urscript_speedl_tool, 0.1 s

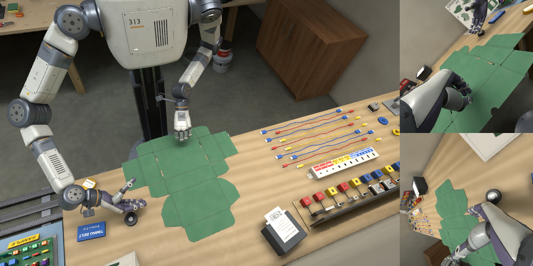R -173 881 343, 80 6 60, 28 85 -45, 96, tips 15 -12 123, 21 106 124, 4 106 125, -13 107 122, -28 104 102. L -36 955 656, 1 99 -14, -7 14 99, 6, tips 15 -37 124, 21 -57 125, 4 -58 125, -12 -58 122, -28 -60 109. Base. Camera 1002, 5 81 58, 100 -7 0

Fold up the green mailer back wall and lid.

speedl(in_tool([0.028, 0.066, -0.004, 0.36, 0.64, 0.22]), a=5) # right
rq_move(0) # right
set_thumb([0.000, 0.000, 0.000]) # right
set_index([0.000, 0.000, 0.000]) # right
set_middle([0.000, 0.000, 0.000]) # right
set_ring([0.000, 0.000, 0.000]) # right
set_little([0.000, 0.000, 0.000]) # right
speedl(in_tool([0.000, 0.000, 0.000, 0.00, 0.00, 0.00]), a=5) # left
rq_move(240) # left
set_thumb([0.000, 0.000, 0.000]) # left
set_index([0.000, 0.000, 0.000]) # left
set_middle([0.000, 0.000, 0.000]) # left
set_ring([0.000, 0.000, 0.000]) # left
set_little([0.000, 0.000, 0.000]) # left
set_base([0.000, 0.000, 0.00])
